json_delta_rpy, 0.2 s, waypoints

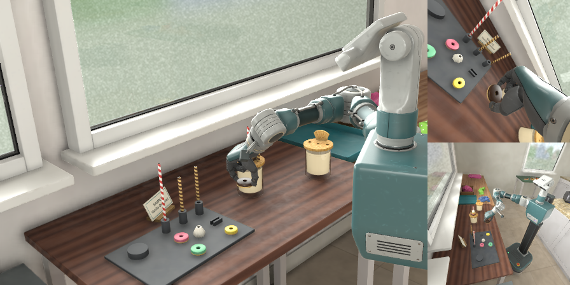R 477 -252 154, -5 -26 -97, 98 -20 1, 28, tips 15 16 125, 15 75 125, 6 44 72, -10 40 64, -21 39 58. Base. Camera -37 1010 816, 40 -84 -37, -91 -41 -6

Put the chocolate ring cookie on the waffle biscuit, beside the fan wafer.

{"arm": {"position": {"x": -24.4, "y": -60.5, "z": 16.3}, "rotation": {"roll": 0.2, "pitch": 0.2, "yaw": 0.6}, "grip": 0.14, "thumb": {"thumb_x": 0.2, "thumb_y": 2.8, "thumb_z": -0.2}, "index": {"index_x": 0.6, "index_y": -2.3, "index_z": 0.5}, "middle": {"middle_x": -0.1, "middle_y": 0.0, "middle_z": 0.5}, "ring": {"ring_x": 0.0, "ring_y": 0.1, "ring_z": -0.1}, "little": {"little_x": 0.3, "little_y": 0.0, "little_z": 0.6}}}
